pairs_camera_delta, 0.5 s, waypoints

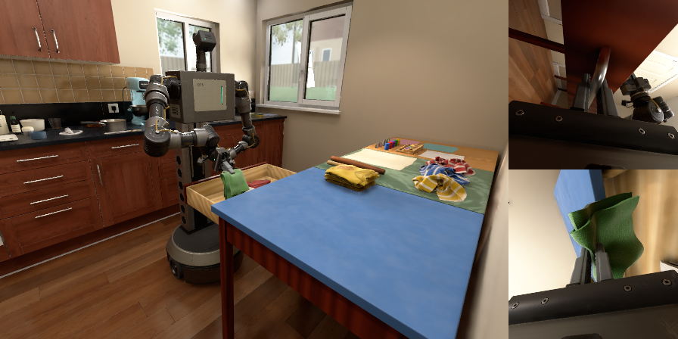R -103 17 1062, 60 62 -51, -29 76 58, 9. L -130 43 1422, 25 41 -88, 9 -91 -40, 12. Base. Camera 1266, 2 -94 -33

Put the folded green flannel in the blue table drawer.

R: position x=+11 y=+63 z=+6 rotation rx=-1.0 ry=+0.6 rz=-1.1 grip=-9 | L: position x=-1 y=-1 z=+0 rotation rx=+0.6 ry=+0.3 rz=-0.6 grip=-12 | base forward=+0 left=+0 turn_left=+0.0
